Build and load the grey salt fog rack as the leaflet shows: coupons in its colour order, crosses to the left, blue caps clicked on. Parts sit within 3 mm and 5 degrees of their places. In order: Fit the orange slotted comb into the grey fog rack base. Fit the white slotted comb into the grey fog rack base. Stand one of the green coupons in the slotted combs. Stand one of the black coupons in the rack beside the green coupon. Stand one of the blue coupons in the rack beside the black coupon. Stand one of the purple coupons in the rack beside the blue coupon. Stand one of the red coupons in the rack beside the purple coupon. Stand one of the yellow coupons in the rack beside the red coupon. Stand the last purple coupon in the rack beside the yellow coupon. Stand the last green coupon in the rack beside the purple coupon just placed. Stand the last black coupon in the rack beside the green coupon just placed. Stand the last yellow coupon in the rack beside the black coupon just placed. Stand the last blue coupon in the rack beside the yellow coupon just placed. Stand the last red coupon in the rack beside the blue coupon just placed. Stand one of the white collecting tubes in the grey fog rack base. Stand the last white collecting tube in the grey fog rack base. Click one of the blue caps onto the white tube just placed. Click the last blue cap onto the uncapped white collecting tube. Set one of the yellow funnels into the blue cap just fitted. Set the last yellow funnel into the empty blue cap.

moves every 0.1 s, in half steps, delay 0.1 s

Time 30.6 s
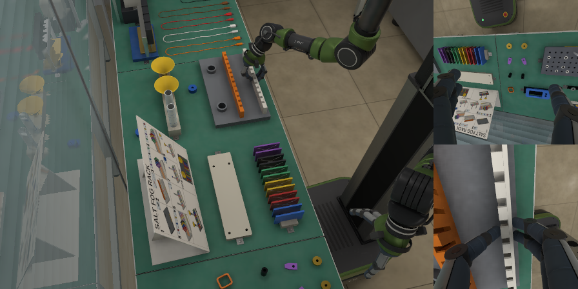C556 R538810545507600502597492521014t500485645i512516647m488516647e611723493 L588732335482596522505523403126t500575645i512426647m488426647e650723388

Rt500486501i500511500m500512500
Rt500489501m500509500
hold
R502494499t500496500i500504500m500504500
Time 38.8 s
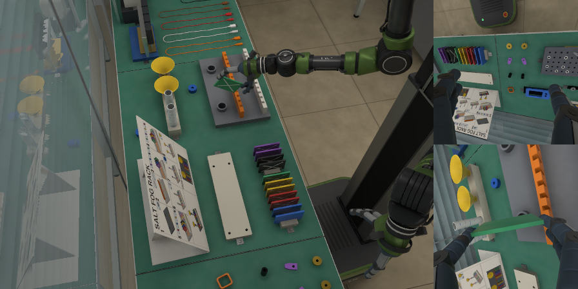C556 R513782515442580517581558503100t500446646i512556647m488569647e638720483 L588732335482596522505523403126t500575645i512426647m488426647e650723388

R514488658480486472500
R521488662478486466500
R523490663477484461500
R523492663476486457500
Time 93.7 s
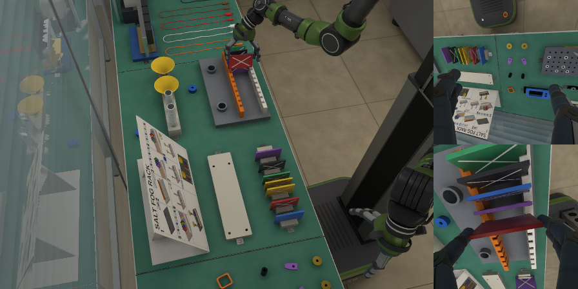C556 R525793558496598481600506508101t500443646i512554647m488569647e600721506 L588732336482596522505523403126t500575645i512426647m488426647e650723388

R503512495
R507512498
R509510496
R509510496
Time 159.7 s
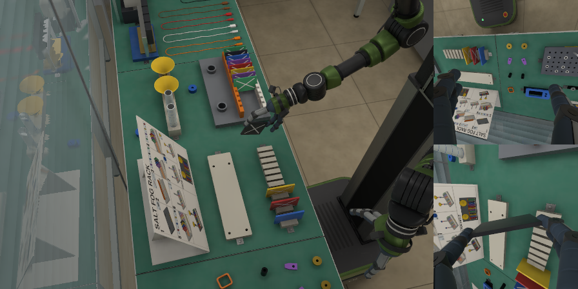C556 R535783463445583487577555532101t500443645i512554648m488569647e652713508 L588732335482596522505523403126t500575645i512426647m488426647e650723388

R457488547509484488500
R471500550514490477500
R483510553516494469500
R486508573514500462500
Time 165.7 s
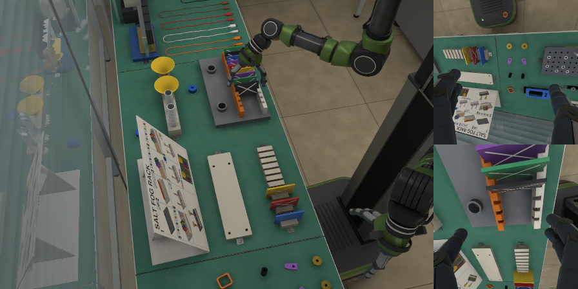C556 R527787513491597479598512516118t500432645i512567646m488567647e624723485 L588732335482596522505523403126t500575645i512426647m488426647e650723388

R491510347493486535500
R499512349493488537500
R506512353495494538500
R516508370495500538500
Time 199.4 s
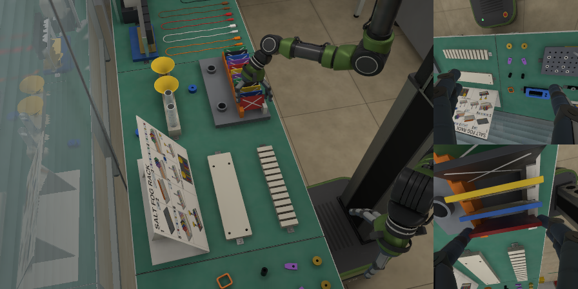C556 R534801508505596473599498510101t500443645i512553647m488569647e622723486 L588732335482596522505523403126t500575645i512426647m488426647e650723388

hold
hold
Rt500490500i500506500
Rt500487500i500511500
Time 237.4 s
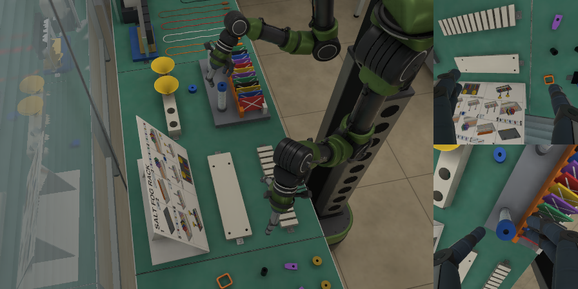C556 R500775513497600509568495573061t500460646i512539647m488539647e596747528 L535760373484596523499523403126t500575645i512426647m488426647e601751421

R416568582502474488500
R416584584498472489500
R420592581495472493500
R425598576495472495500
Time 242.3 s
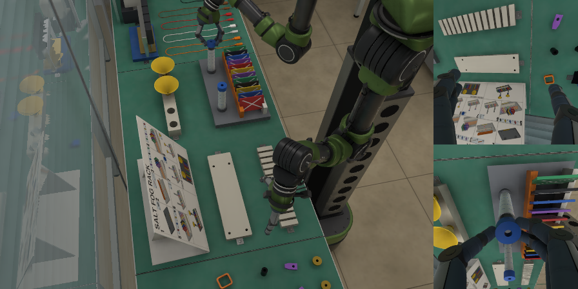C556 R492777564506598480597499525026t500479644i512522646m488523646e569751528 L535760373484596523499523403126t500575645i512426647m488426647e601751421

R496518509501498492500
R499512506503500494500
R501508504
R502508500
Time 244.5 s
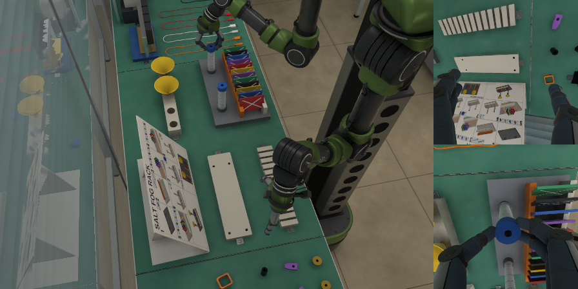C556 R492783564505600501597495524026t500479644i512522646m488523646e576750523 L535760373484596523499523403126t500575645i512426647m488426647e601751421

R502516500t500525489i500478492m500475490
R502518500t500528487i500476491m500473489
hold
hold
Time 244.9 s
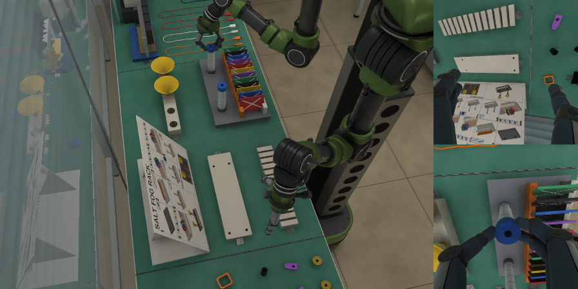C556 R492784564505600502597495524026t500479644i512522645m488523646e576750523 L535760373483596523499523403126t500575645i512426647m488426647e601750421

R502510500t500530485i500477491m500475490
R502502500
R502496500
R502490500
R502488500
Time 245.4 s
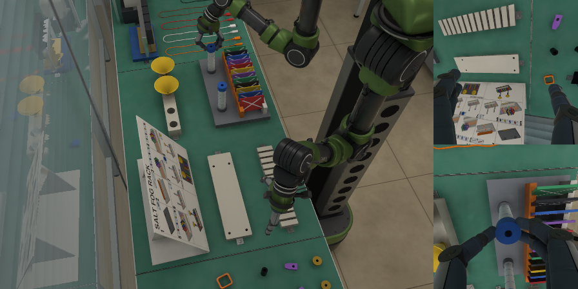C556 R492784564505600501597495524025t500480644i512522646m488523646e576751523 L535760373484596523499523403126t500575645i512426647m488426647e601751421

Rt500524489i500481493m500478492
Rt500520492i500484495m500481494
hold
hold
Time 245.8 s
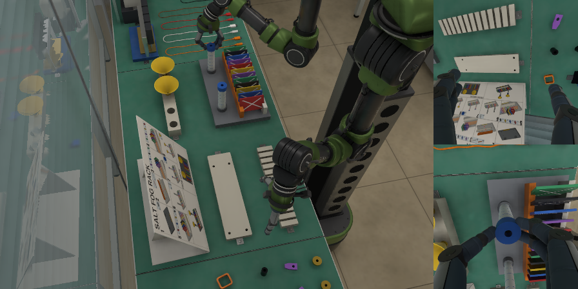C556 R492782564505600501597495524026t500480644i512522646m488523646e576751523 L535760373484596523499523403126t500575645i512426647m488426647e601751421

R502504500t500516494i500487496m500485495
R502510500t500505498i500496499m500495499
Rt500499500i500501500m500501500
R502502498t500498500i500502500m500502500
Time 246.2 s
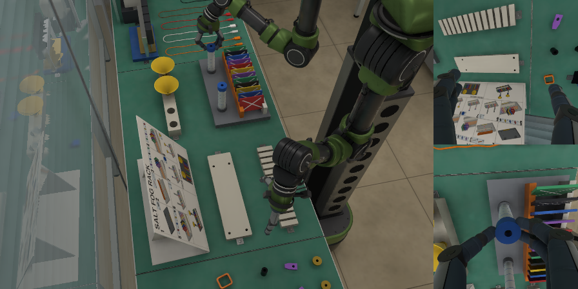C556 R492783564505600501597495524028t500478644i512523646m488524647e576750523 L535760373484596523499523403126t500575645i512426647m488426647e601751421

Rt500498500i500503500m500503500
Rt500497500i500504500m500504500
Rt500487501i500513500m500512500
Rt500485501i500513500m500512500
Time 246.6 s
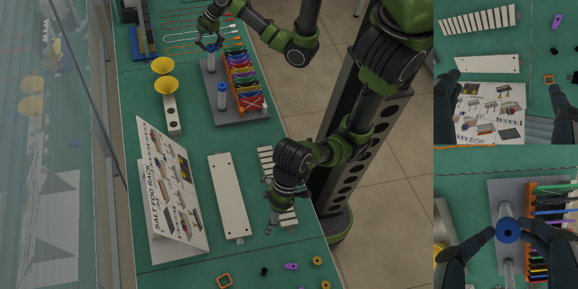C556 R492783564505600501597495524035t500475644i512527646m488528647e576750523 L535760373484596523499523403126t500575645i512426647m488426647e601751421

hold
Rt500494500
Rt500498500i500501500m500501500
R502494500t500491500i500509500m500508500
R502486500t500483500i500517500m500517500
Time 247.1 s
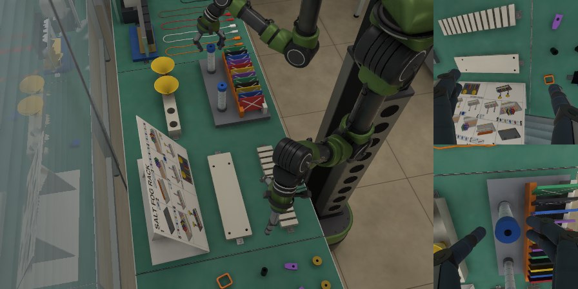C556 R492783564505600501597495524060t500461645i512538646m488538647e576750523 L535760373484596523499523403126t500575645i512426647m488426647e601751421

R502474500t500476500i500524500m500524500
R502466500t500479500i500523500m500522500
R500456502t500485500m500515499
R494452501502498502500
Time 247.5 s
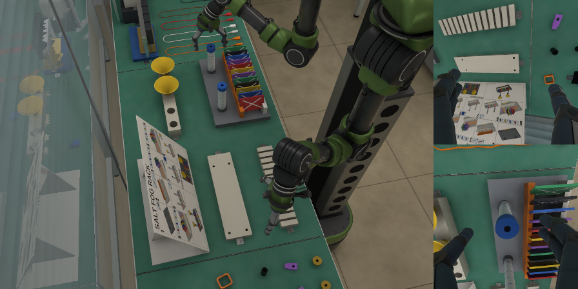C556 R492780564505600501597495524106t500438646i512562647m488561647e575751523 L535760373484596523499523403126t500575645i512426647m488426647e601751421

R478452498501496504500
R461456493499496506500t500499500
R443468490497494506500m500501500
R431482489497494506500
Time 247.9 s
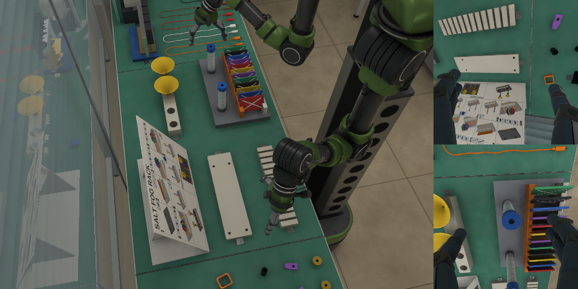C556 R488772563503600502597497525121t500430646i512568647m488568646e571751526 L535760373484596523499523403126t500575645i512426647m488426647e601751421

R425494488497492506500
R423502488497492506500
R425508488497492508500
R427512489497494508500
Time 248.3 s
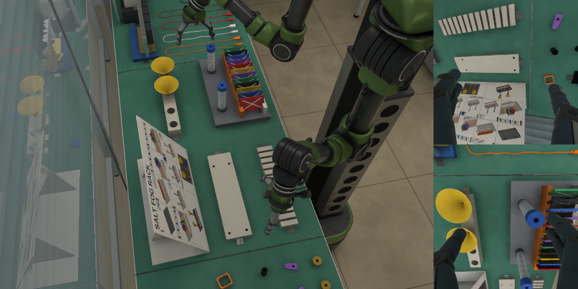C556 R475770561500600500596500529122t500430646i512569647m488569646e562750531 L535760373484596523499523403126t500575645i512426647m488426647e601751421

R427516489496494509500
R427518489496494511500
R429524489496494511500
R431528488496494511500
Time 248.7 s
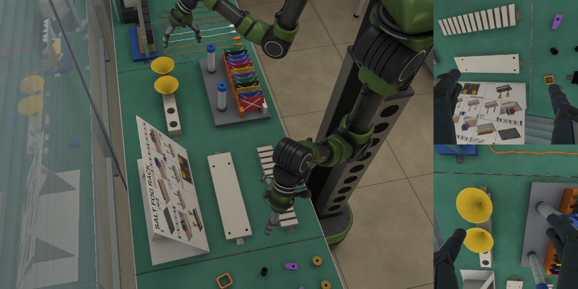C556 R462773559496600498594505533122t500430646i512569647m488569646e555749533 L535760373484596523499523403126t500575645i512426647m488426647e601751421

R433534488498496512500
R439542491498496512500
R447548490498496512500
R455554492
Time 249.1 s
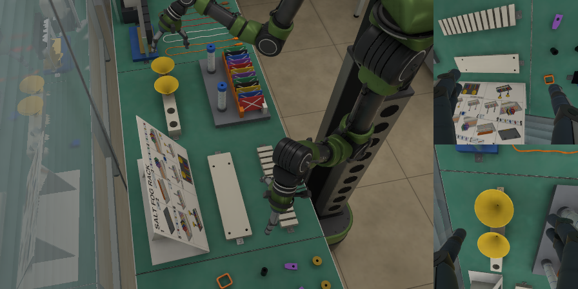C556 R450779557490599496593511536122t500430646i512569647m488569646e549747535 L535760373484596523499523403126t500575645i512426647m488426647e601751421

R467556494499498506500
R478552496499500504500
R490544498
R496534499
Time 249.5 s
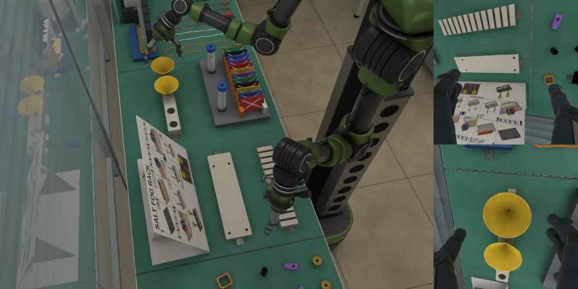C556 R443789556486599494592515537122t500430646i512569647m488569646e547747535 L535760373484596523499523403126t500575645i512426647m488426647e601751421

R500520500
R502510498
hold
hold
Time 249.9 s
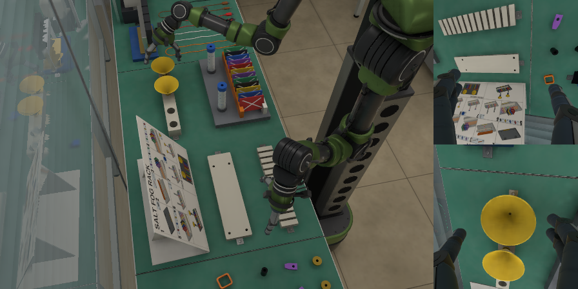C556 R442793556486599495592515537122t500430646i512569647m488569646e547747535 L535760373484596523499523403126t500575645i512426647m488426647e601751421

hold
R496520497t500505500i500494500m500494500
R492542497498500502500t500512500i500488500m500488500
R491550494t500511500i500488500m500488500
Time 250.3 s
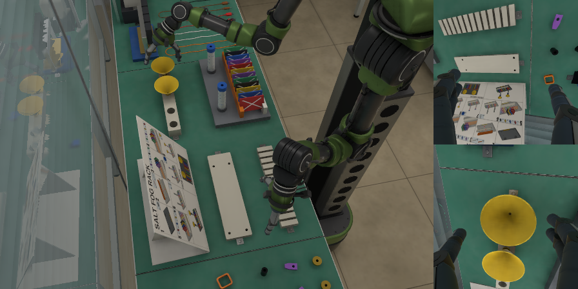C556 R442794556486599495592515537119t500431646i512567647m488568647e547747535 L535760373484596523499523403126t500575645i512426647m488426647e601751421

R494542497t500511500i500488500m500488500
R496526497t500511500i500490500m500489500
R498514500t500502500i500498500m500498500
R500506500t500501500i500498500m500498500
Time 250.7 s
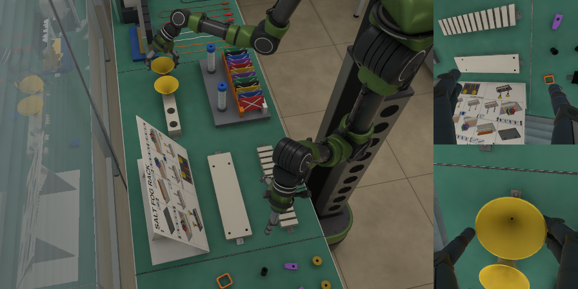C556 R440802555485599493592516537089t500446646i512552647m488552647e546746535 L535760373484596523499523403126t500575645i512426647m488426647e601751421

R502504500m500499500
Rt500505500i500495500m500495500
Rt500502500i500497500m500497500
Rt500499500i500499500m500499500
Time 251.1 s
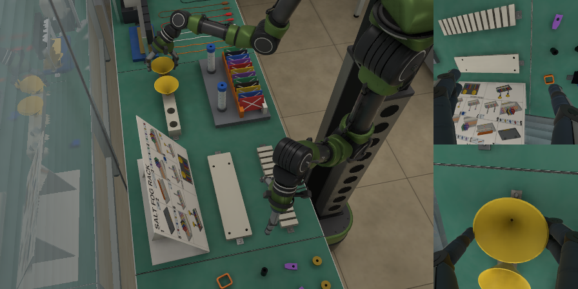C556 R440803555485599493592516537083t500448646i512549647m488549647e545746536 L535760373484596523499523403126t500575645i512426647m488426647e601751421

Rt500502500i500498500m500497500
Rt500507500i500495500m500495500
Rt500509500i500494500m500494500
R502486498
R502466498t500509500i500493500m500492500
R504438499t500507500i500495500m500494500
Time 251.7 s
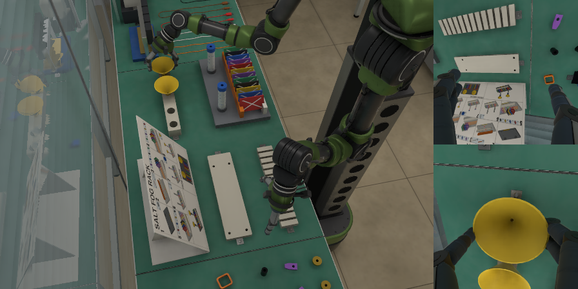C556 R440803555485599494592516537080t500450646i512546646m488547646e546746535 L535760373484596523499523403126t500575645i512426647m488426647e601751421

R506414501t500505500i500497500m500496500
R526396505500498502500t500504500i500498501m500498501
R553384510497496504500t500503500i500499501m500499501
R585382513t500503500i500499500
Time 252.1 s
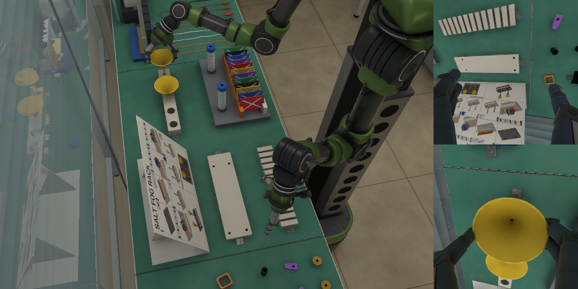C556 R441790555485599494591517537080t500449646i512546646m488547646e546747535 L535760373484596523499523403126t500575645i512426647m488426647e601751421

R607386517498496502500i500498500
R621394518500494500500t500507500i500495500m500495500
R629402519t500508500i500494500m500493500
R635412520i500495500m500494500
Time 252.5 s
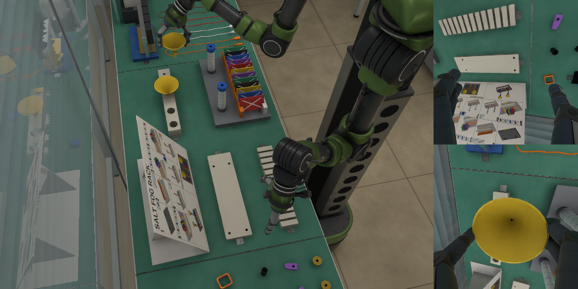C556 R457770558482598492590519539081t500449645i512546647m488548647e556749534 L535760373484596523499523403126t500575645i512426647m488426647e601751421

R638420521500498498500t500506500i500497500m500496500
R633444520t500504500i500498500m500498500
R617480517501500494500t500503500i500499500
R587512514m500499500
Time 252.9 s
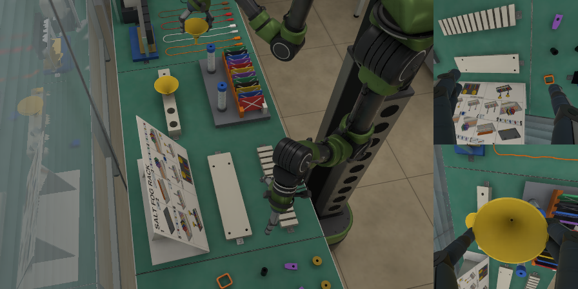C556 R480757562482598493590519540080t500449645i512546646m488547646e566750530 L535760373484596523499523403126t500575645i512426647m488426647e601751421

R550532507499500494500t500502500i500499500
R522534504
hold
Ri500499500
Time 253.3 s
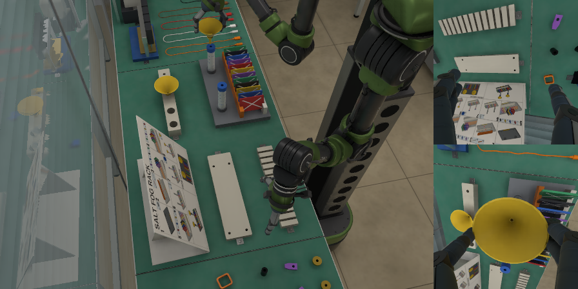C556 R491760563485599493590517540081t500449645i512546646m488547646e572751526 L535760373484596523499523403126t500575645i512426647m488426647e601751421

Rt500502500
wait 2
R504502499
R504504499502500500500m500499500
R504506499
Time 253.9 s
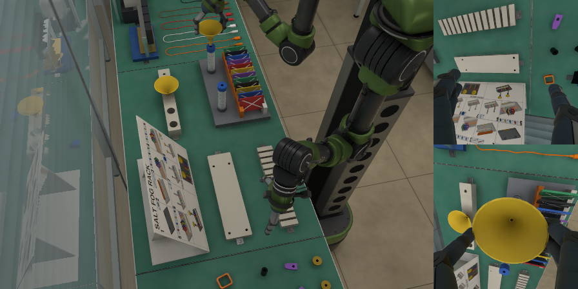C556 R491761563486599493590516540081t500448645i512547646m488547646e572751525 L535760373484596523499523403126t500575645i512426647m488426647e601751421

R504504499
R504504501
R502504500
R502506500
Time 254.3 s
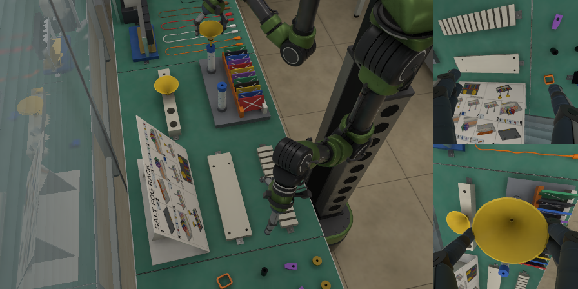C556 R491762563486599493590516540081t500448645i512547646m488548646e573751524 L535760373484596523499523403126t500575645i512426647m488426647e601751421

hold
R502506500
R502506500
hold
